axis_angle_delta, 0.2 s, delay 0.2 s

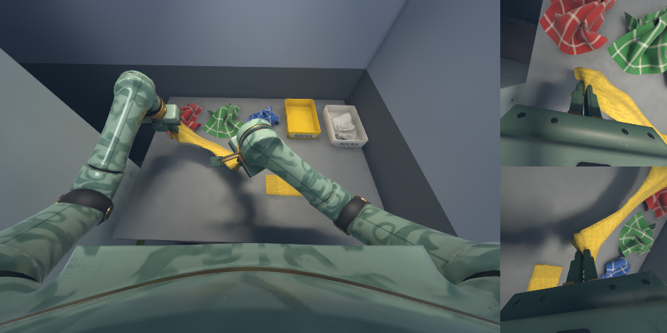R 404 28 929, 35 22 -91, 74 53 41, 4. L 539 273 929, 30 1 -95, 4 -100 0, 5. Base. Head 0 60. Camera 123 0 1384, 50 0 -87, 0 -100 0

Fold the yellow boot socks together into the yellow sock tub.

right position: 0.1 -0.2 0.1; rotation: 0.26 -0.67 0.69 0.2; gripper: 0.6
left position: 0.0 -0.2 0.2; rotation: -0.20 -0.90 0.38 0.4; gripper: 0.6
base: 0.0 0.0 0.0
